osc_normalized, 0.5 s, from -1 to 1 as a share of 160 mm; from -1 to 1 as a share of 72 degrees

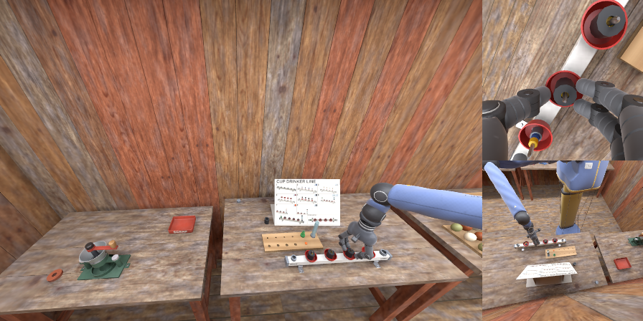R 477 -673 98, -1 2 -100, 96 27 -1, 31, tips 0 -27 176, 15 27 177, -15 26 178. Base. Camera 142 -32 887, 85 -20 -49, -23 -97 -1

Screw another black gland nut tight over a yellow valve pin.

[0.017, 0.003, -0.004, 0.005, 0.000, 0.687, 0.56, 0.000, -0.006, 0.006, 0.000, 0.000, 0.000, 0.000, 0.000, 0.000, 0.000, 0.000, 0.000]
